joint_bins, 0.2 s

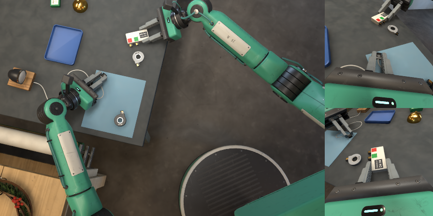R joints 50 -7 -31 50 -109 62 -63, 752 156 896, 15 86 -48, 98 -18 0, 37. L joints 27 43 -15 80 99 -71 114, 668 350 897, 36 -79 -50, -90 -43 1, 14. Torso joints 650. Camera 323 272 1933, 16 -7 -98, -39 -92 0

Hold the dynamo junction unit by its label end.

130 129 127 134 126 129 137 63 130 130 128 135 125 130 137 0 128
